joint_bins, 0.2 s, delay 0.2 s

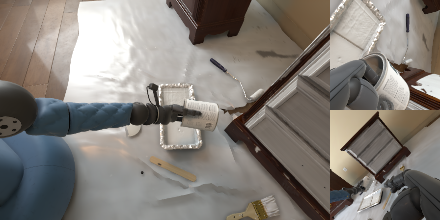R joints 52 44 -81 83 -16 39 131, 432 -79 370, -55 81 -20, 84 53 -13, 96, tips 17 -13 122, 29 106 123, 6 107 125, -18 107 121. L joints 38 2 73 46 110 -17 11, 499 637 250, 89 45 4, 22 -51 83, 0, tips 17 -32 123, 24 -48 124, 6 -47 122, -13 -50 121. Torso joints 8. Camera 552 329 761, -26 43 -87, 83 56 3

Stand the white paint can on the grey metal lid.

128 128 128 128 128 128 128 255 128 128 128 128 128 128 128 128 128 128 128 128 114 143 71 126 174 161 116 0 128 128 128 128 128 128 128 128 128 128 128 128 128
